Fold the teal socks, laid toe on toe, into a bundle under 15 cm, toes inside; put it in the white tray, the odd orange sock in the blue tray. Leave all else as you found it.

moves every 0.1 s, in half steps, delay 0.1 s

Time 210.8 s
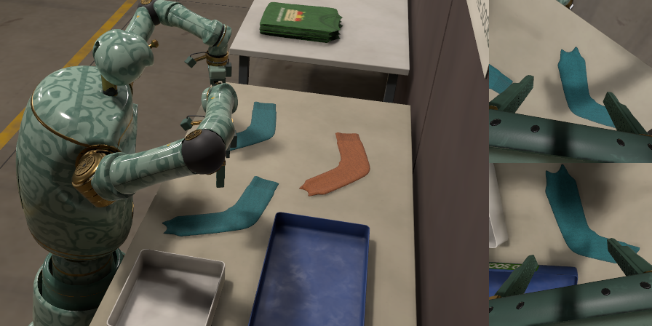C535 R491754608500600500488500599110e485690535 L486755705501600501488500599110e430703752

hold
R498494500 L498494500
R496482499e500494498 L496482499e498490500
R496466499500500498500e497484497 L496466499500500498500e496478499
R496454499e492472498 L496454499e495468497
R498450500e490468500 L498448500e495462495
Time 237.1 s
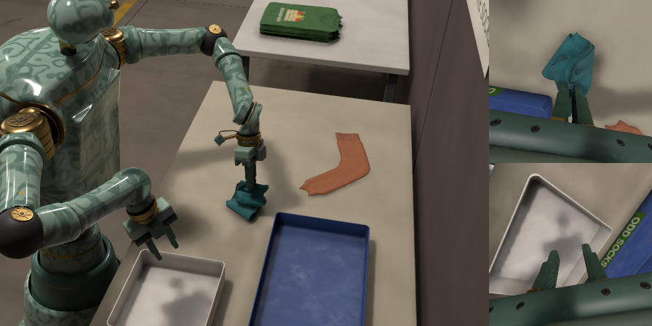C535 R464765541533594508577468555036e405699478 L514783627510597477537518591007e482705703

L491530477493502503500
L496508489496500501507
L495498486
L492496482500500500504
L491492477
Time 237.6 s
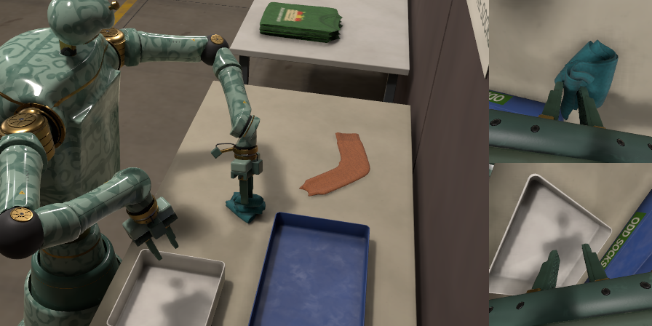C535 R464765541533594508577468555036e405699478 L512789620507595471537524590024e483710699

L493484478
L502468482
L513452489
L520446492
L520448494
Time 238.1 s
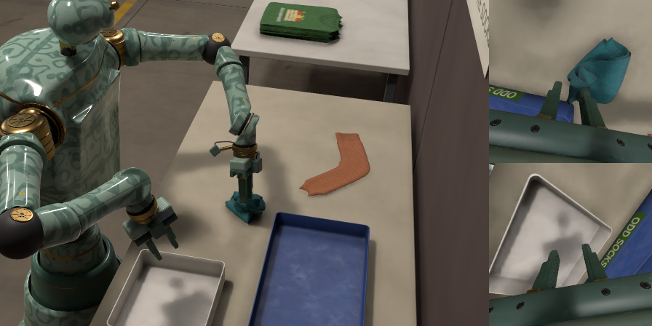C535 R464766541533594508577468555036e405699478 L512782615507596471537524590028e484706695

L511468496
L504488499
hold
L500500500
hold
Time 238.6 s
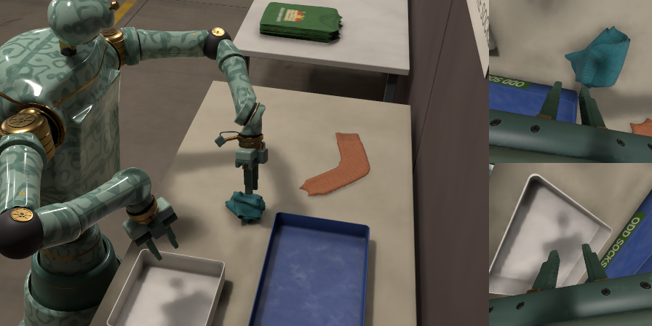C535 R464766541533594508577468555036e405699478 L515775614507596471537524590028e485703695

hold
hold
L498500500
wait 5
R520504536503512505510 L538506530504494493500
R540510573506522510518 L574514561507488487500
R551514590505526512500 L589520575507484487500
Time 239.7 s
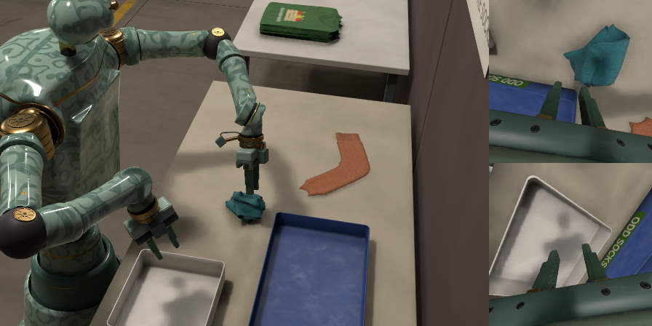C535 R466766544532594508579468552036e410699480 L518775616510596473536522591028e484703695

R549512588506526510508 L590520573508484485500
R546510585508526510500e601508569 L588516572508484485500
R546510585508526510508 L586514572508484485500
R549510588508526510500 L590516573508484483500
R549512588508526508508 L590518573508484483500e502512490
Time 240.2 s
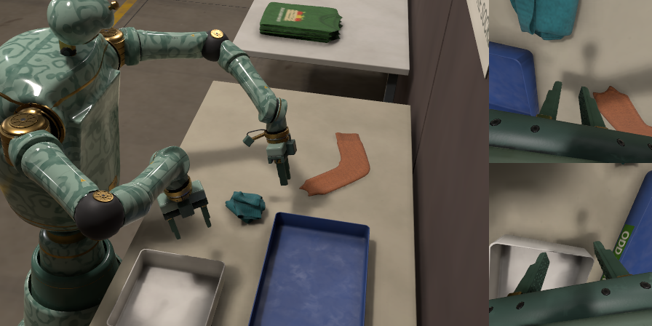C535 R479769568524597508593475529070e441702497 L542780636525595482524512596028e483706699

R549512588508526508500 L590516573508486483500e504514484
R549510588508526508508 L588516572508486483500e503520478
R551510588508526510500 L588516572508484483500
R551510588506526508508 L583514567506484485500
R549510588506526508500 L552508541504490491500
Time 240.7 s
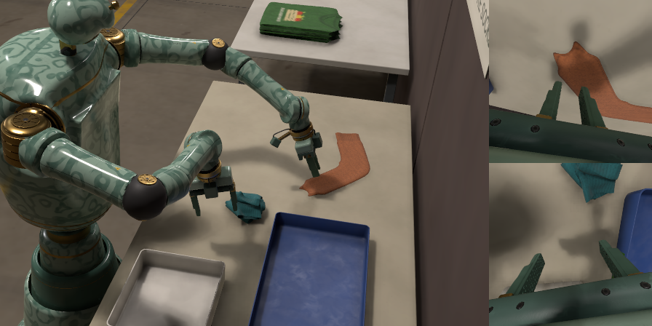C535 R493773592515598510599484503086e457708520 L566785656539592493512502599028e484712693

R550510586508526508508 L517502514
R552510586508526508500 L502498500501500496500
R551510588508526508508
R553508589509526506500
R551508582507526506500
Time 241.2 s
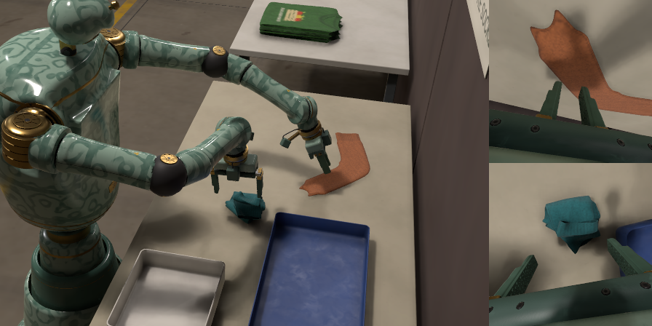C535 R506776617507599513597496478110e464713548 L572787662544590497508500600028e484714689

R532504549503516503500
hold
hold
hold
hold
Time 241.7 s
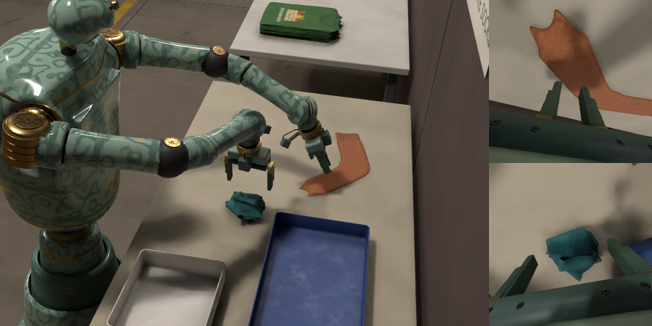C535 R512777628505599516594500466110e463714564 L572787662544590497508500600028e484714689

hold
hold
hold
hold
hold
R492526498 L498528500
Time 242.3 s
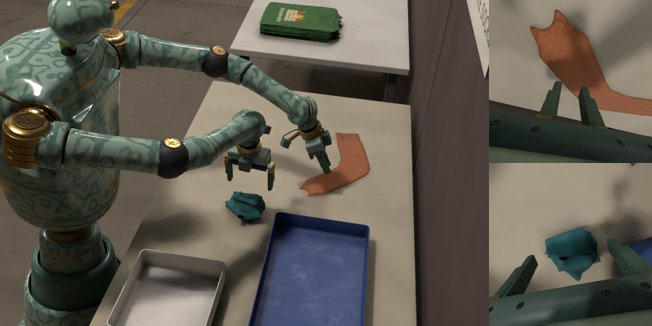C535 R513777628506599516594500466110e464714564 L572787662544590497508500600028e484714689

R488556497 L498558500
R492574498 L498556500
R496578499 L500538500
R498564501 L500524500
R498544501500500498474 L498518500500500500493
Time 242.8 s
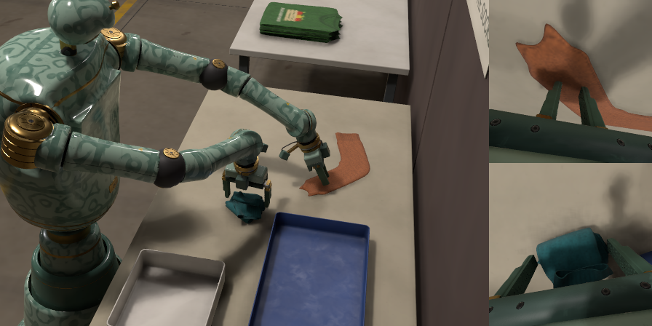C535 R511794627505599516594500466110e461723566 L572798662543590496508500600028e484722683

R500526500 L500512500
R502514499500500500490 L500510498500500500490
R502510499500500500490 L502510499500500500490
R502512500500500498490 L502510499500500502492
R502510499500500498490 L502510500
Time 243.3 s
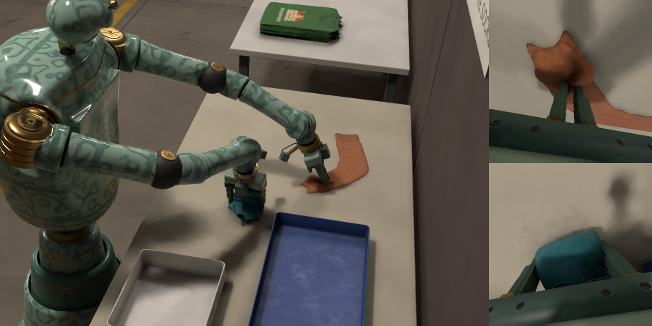C535 R510798628505599517594501466074e460726568 L573799662544590497508500600007e483723681

R504508499499500498490 L502510499500500500495
R504510499499500498490 L504510499
R504510499499500498490
R505510497499500498490
R505502497499500498490 L500500500
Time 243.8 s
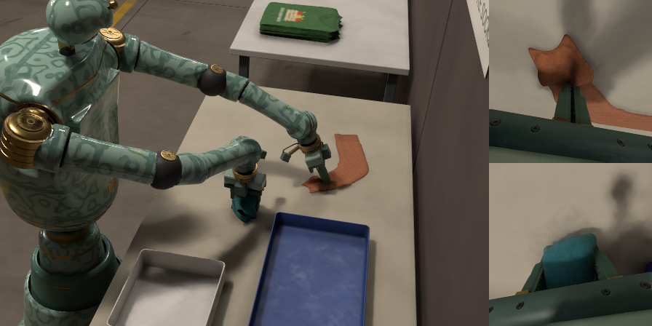C535 R510798628505598517594501466054e460726568 L573799662544590497507500600003e483724678

R505474497499502498490 L497462493
R504442499499502498490 L493418486500500502500e511434558
R500422500500500498490 L486392482
R496418501500500498490e513462478 L483398484
R498420500500500500490e512462484 L490436489
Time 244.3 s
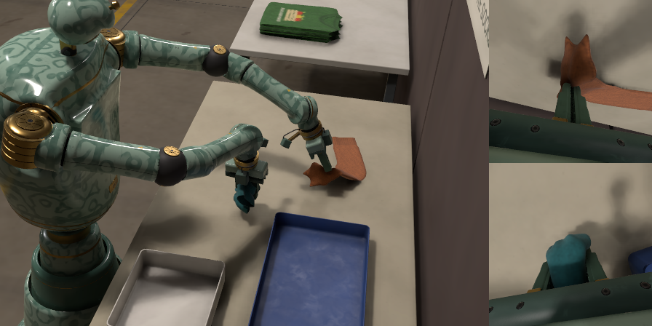C535 R511786628506598516594500466029e462720564 L572782658544590496507500600003e485713688

R500428500500500500490
R502456499500500500490 L500496500
R500484500500500500490
R498496501500500502490
R498498500500500500490
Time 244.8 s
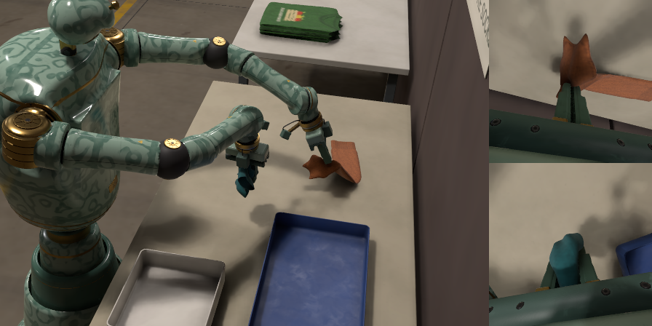C535 R511773628506598516594500466021e464713561 L572777658544590496507501600003e485708691

R500500500500500500490
R500500500500500500490
hold
hold
hold
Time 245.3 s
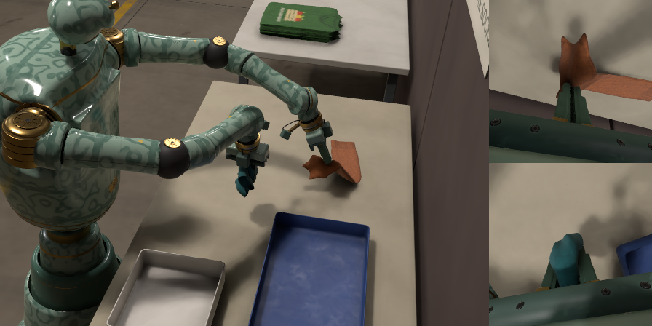C535 R511773628506598517594500466020e464713561 L572777658544590496507500600003e485708691

hold
hold
hold
hold
hold
